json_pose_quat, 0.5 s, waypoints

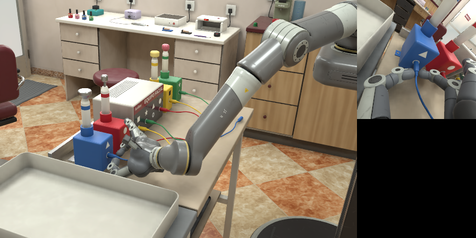R 646 520 43, 90 -23 -37, -1 -86 51, 7, tips 0 -17 157, 30 114 165, 0 14 159, -30 114 165. Camera 77 1376 651, 36 -83 -42, -91 -42 5
{"arm": {"position": [0.646, 0.520, 0.043], "rotation": [0.226, 0.815, 0.139, 0.515], "gripper": 0.007, "thumb": [0.000, -0.017, 0.157], "index": [0.030, 0.114, 0.165], "middle": [0.000, 0.014, 0.159], "ring": [-0.030, 0.114, 0.165]}}

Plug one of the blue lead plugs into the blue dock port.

{"arm": {"position": [0.640, 0.518, 0.052], "rotation": [0.232, 0.830, 0.123, 0.492], "gripper": 0.018, "thumb": [0.000, -0.021, 0.157], "index": [0.030, 0.115, 0.164], "middle": [0.000, 0.019, 0.159], "ring": [-0.030, 0.116, 0.164]}}
